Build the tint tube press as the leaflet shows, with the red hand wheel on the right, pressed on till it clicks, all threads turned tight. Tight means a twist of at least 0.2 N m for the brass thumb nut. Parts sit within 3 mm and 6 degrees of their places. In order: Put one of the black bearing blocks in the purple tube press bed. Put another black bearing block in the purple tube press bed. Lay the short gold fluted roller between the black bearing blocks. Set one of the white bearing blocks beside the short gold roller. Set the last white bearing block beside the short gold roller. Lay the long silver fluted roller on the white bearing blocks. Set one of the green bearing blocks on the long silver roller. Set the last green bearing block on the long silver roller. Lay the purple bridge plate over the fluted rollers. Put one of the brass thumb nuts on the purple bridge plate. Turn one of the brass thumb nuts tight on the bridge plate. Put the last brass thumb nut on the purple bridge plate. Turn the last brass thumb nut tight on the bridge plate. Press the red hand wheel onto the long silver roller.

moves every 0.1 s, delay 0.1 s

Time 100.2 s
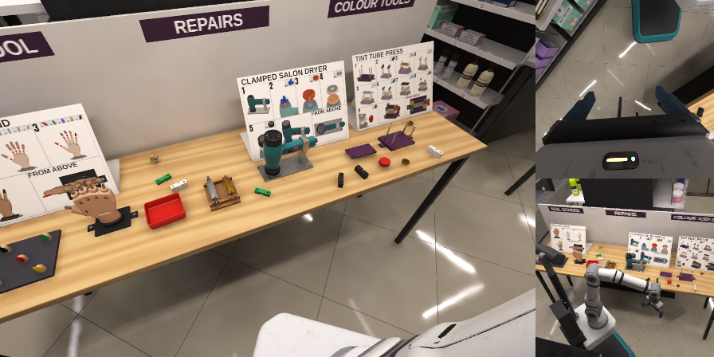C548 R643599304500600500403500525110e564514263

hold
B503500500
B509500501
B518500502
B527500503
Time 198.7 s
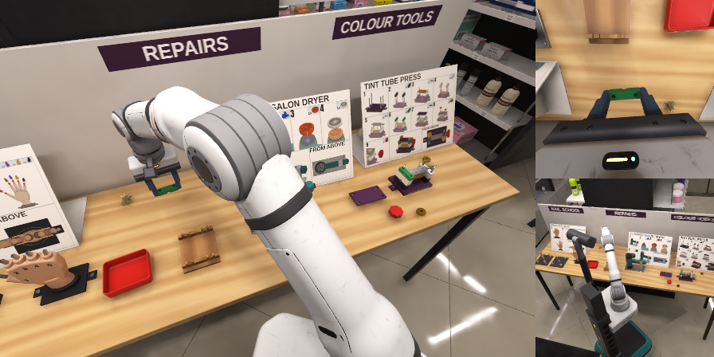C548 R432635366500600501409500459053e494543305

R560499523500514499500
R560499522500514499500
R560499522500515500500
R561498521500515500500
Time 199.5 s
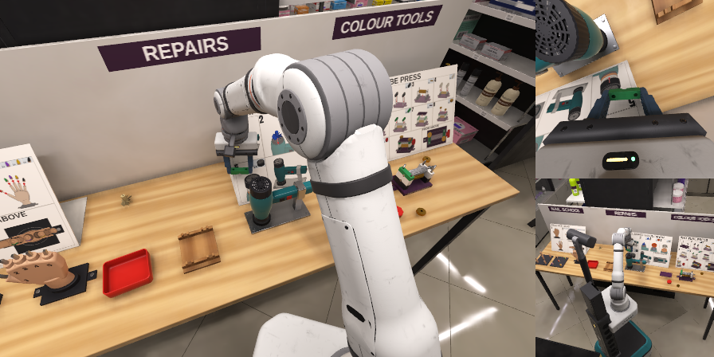C548 R479634383500600500400500497053e519534310

R563499516500515500500
R563499515500515500500
R563499513500514500500
R563499512500514499500
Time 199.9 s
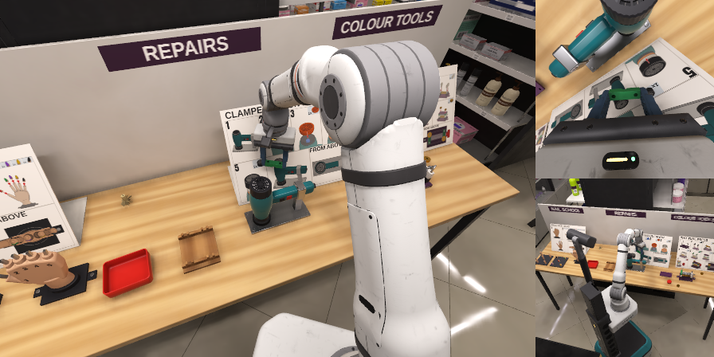C548 R508634391500600500402500521053e530532312

R563499511500515499500
R563499510501515499500
R564499509501515500500
R564499508500514500500
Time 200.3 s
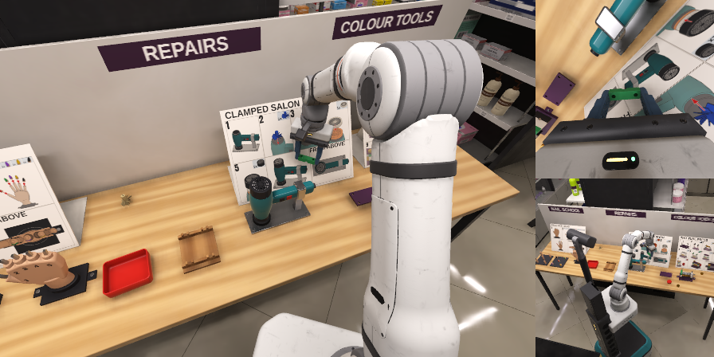C548 R534634396500600500409500541053e541532314

R564499507500514500500
R564499506500514499500
R564499504500515499500
R564499503500515499500
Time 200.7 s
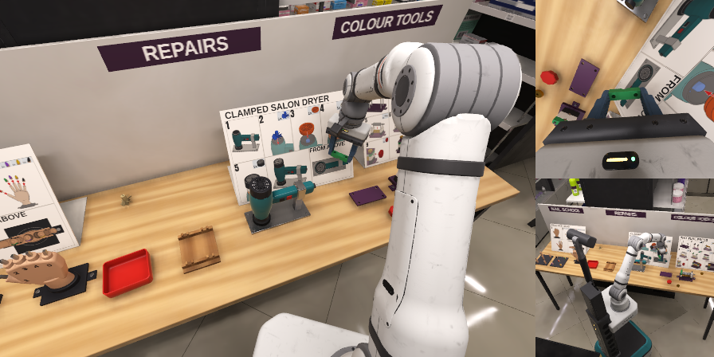C548 R561633399500600500419500559053e552534316

R564500503500515500500
R564499502500514500500
R564500502500514499500
R564499502500514499500
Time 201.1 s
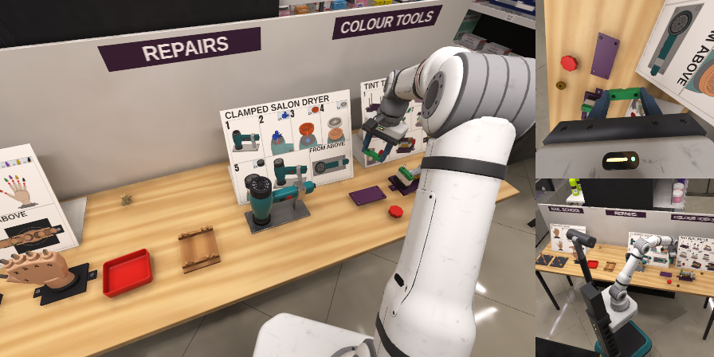C548 R587633400499600500433499575053e564538318

R564499502500515499500
R565499502500515500500
R564501502500514500500
R560505502501514499500
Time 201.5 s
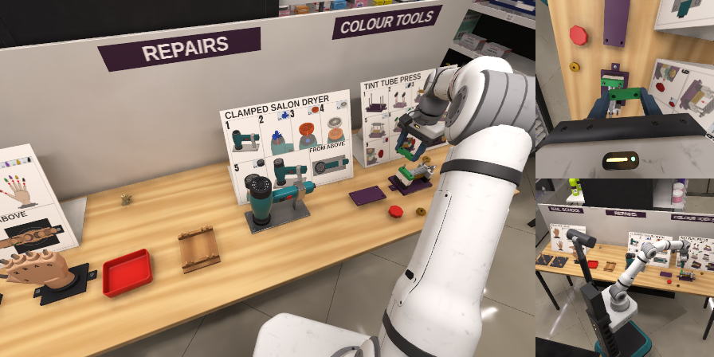C548 R614633401500600500450500587053e577545321

R553510502501513499500
R535515501500508499500
R516517500
R503511500
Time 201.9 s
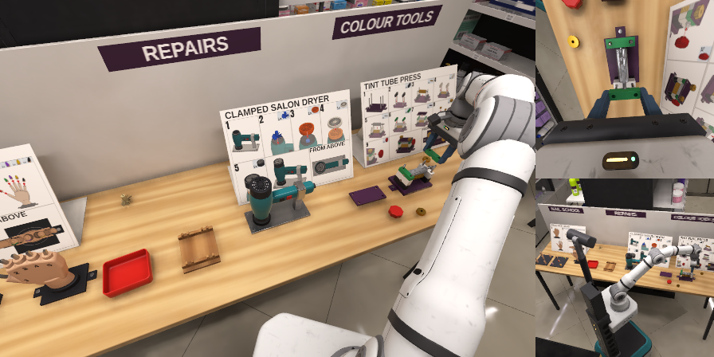C548 R635636402500600500466500594053e589556325

hold
hold
hold
R499500500
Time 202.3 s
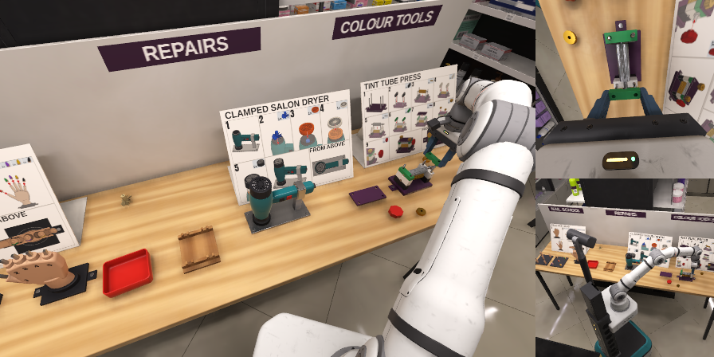C548 R636639402501600500466500594053e589557325

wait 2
R500500500
R500501501501499501500
R500501502
R500501501
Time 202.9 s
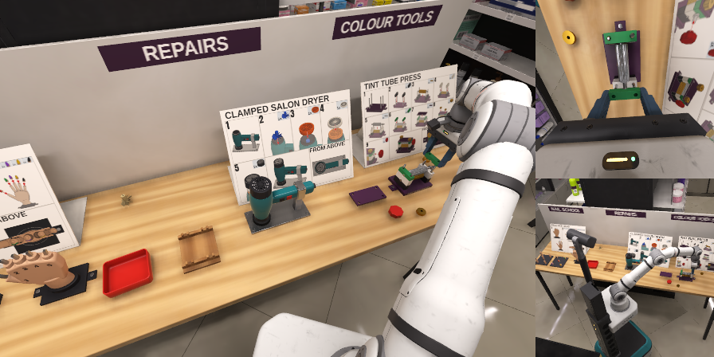C548 R636640402500600501465499594053e590557325

R499502500
R499503500
R500504500
R500505500
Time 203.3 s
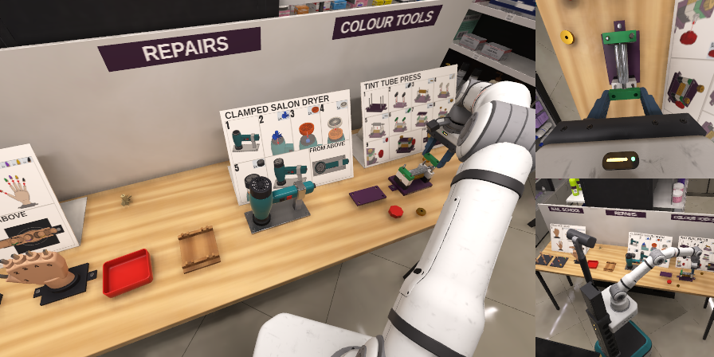C548 R636641403500600501465499594053e590558326

R500505500
R500505500
R500504501
R501504502
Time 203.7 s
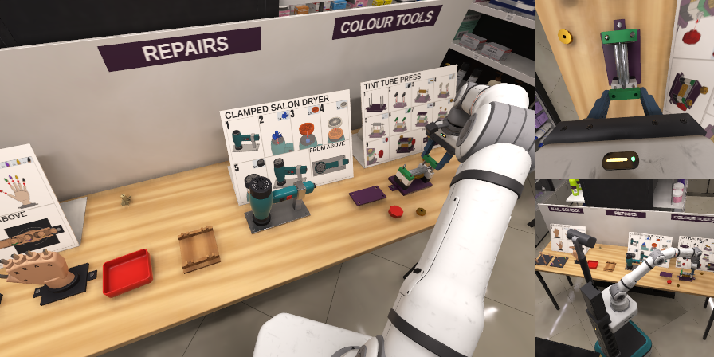C548 R636643403500600501465499594053e590558326

R501504502
R499503500500500500500
R498503497
R499502497
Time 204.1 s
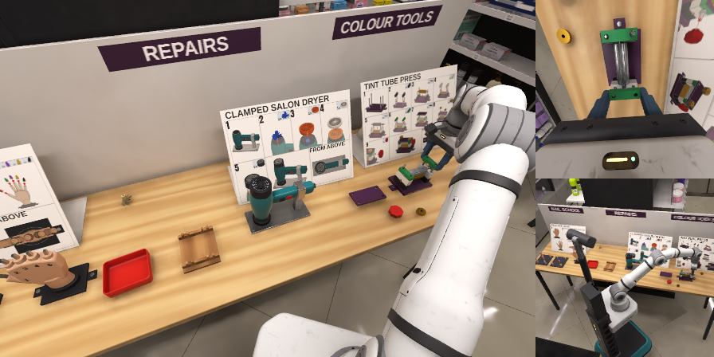C548 R636644403500600500465500594053e590559327

R502502499
R501501500
R499501501
R496501502
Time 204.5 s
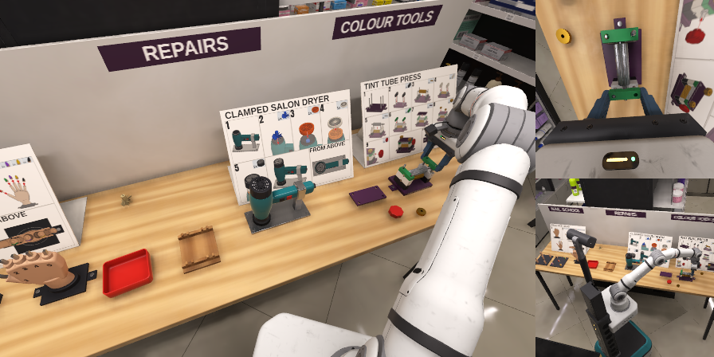C548 R636644402499600500465499594053e590559326

R497502501
R498504501
R498506501
R498507501
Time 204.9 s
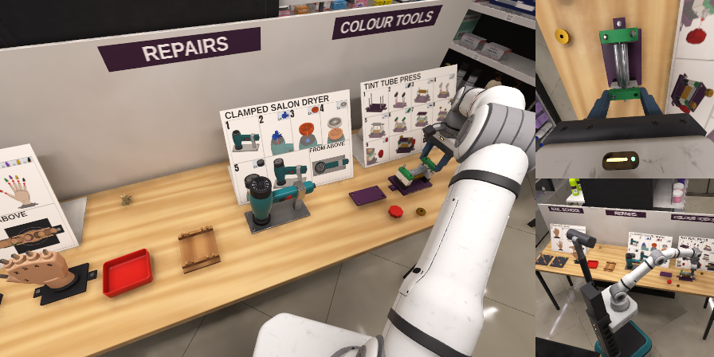C548 R636645403500600500465500594053e590559327

R499507501
R499507500
R500506500
R500505500
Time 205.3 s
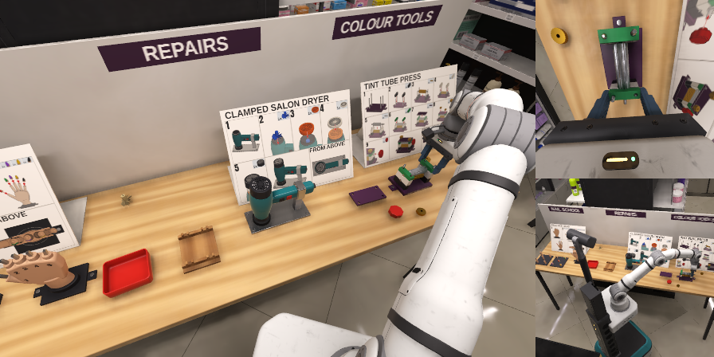C548 R636648403500600501465499594053e590560327

hold
hold
R500501500500500500513
hold
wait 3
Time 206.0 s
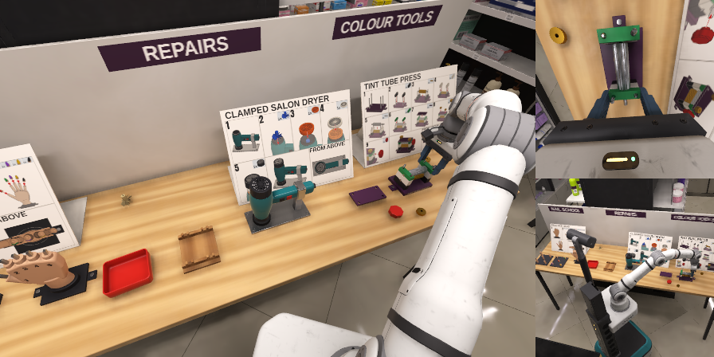C548 R636649403500600500465500594053e591561327

hold
hold
hold
R500497500
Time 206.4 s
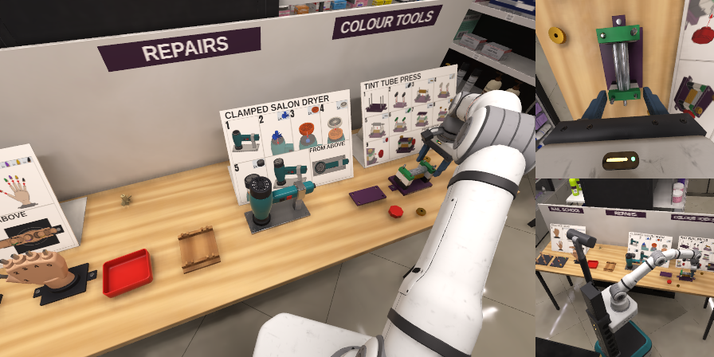C548 R636649403500600500465500594066e591561327

R500490500
R498480499
R489469495
R476467490500500500504
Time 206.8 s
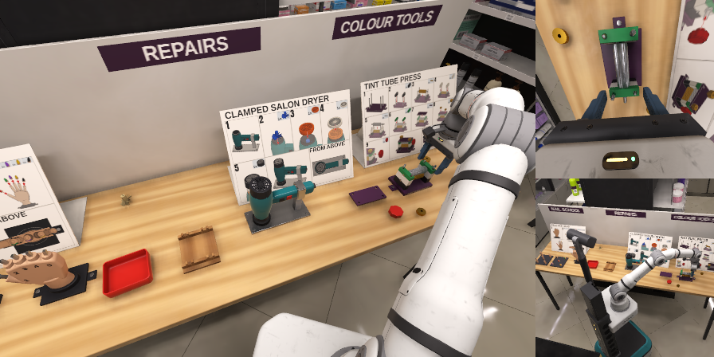C548 R636645403500600500465500594066e590559326

R459480483500501500500
R446498478
R440508475
R439508474500501500500
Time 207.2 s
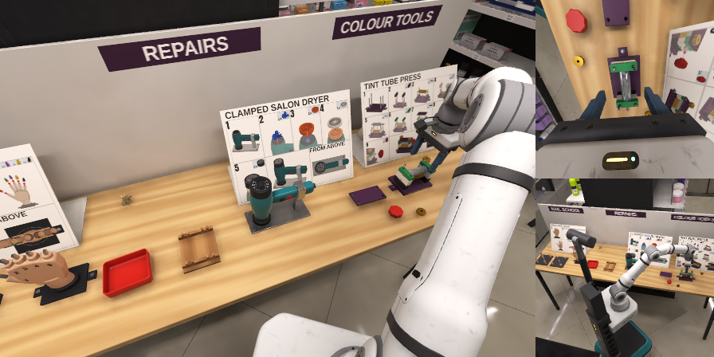C548 R621638396500600501466499594070e581545320

R439508474
R440509475500501501500
R444514477499501501500
R452519480
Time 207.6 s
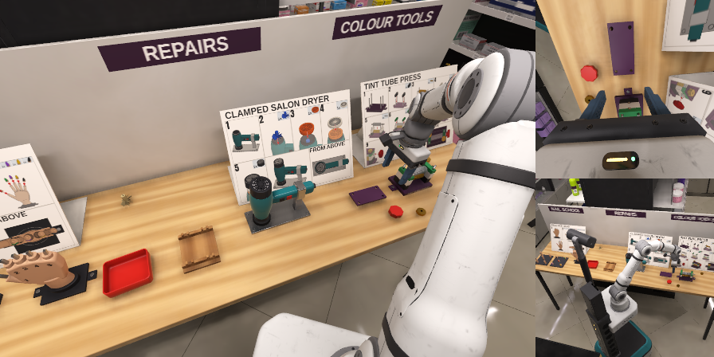C548 R596641386500600501467499594070e568534312

R470522487
R487520494
R498512499
hold
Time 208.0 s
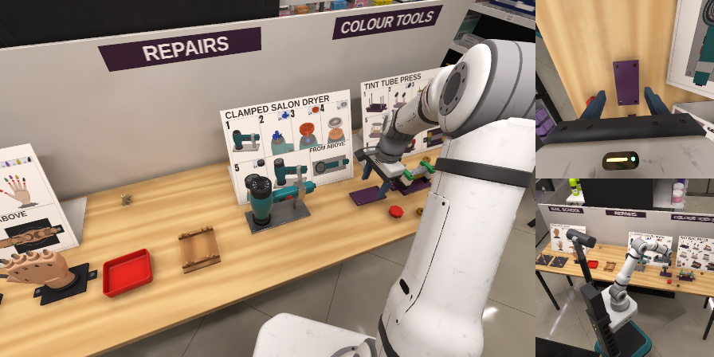C548 R582650380500600500468500595070e563532311

hold
hold
R500500500
hold
hold
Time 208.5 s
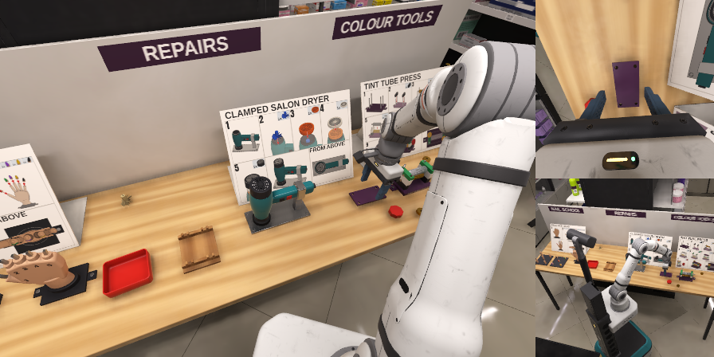C548 R582651380500600500468500595070e563532312

R500505502500501500500
R501512503
R501519504500501500500
R501522503
R501521501
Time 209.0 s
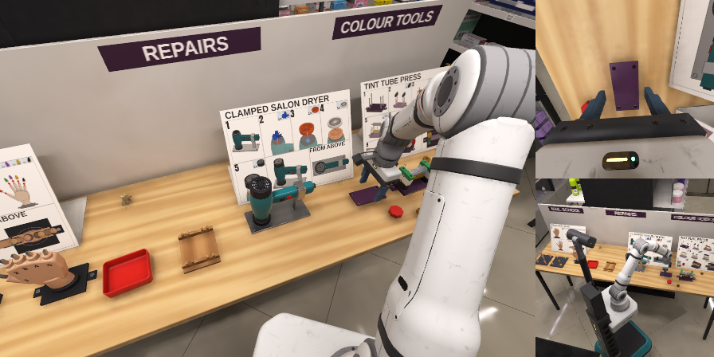C548 R582655381500600500469500595070e564535315

R500516501
R500509500
hold
hold
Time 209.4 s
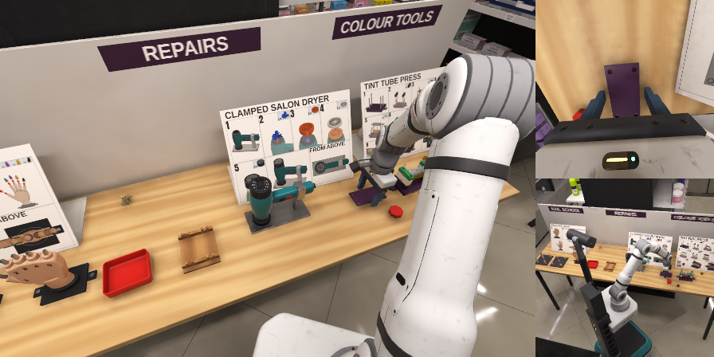C548 R583662382500600500469500595070e565538318

hold
R500500500500501499472
hold
R500500500500500500500
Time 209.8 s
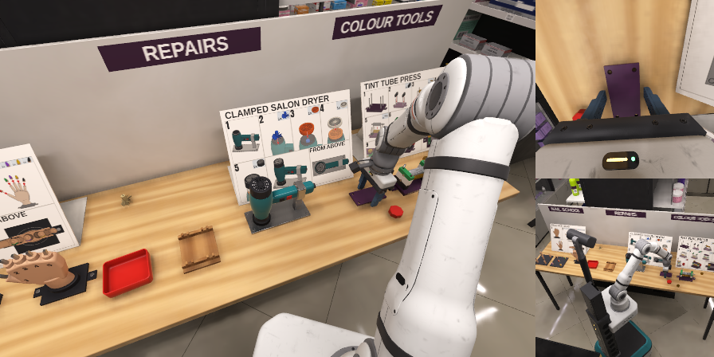C548 R583662382500600500470500595067e565538319

hold
hold
hold
R500496500
R500489500
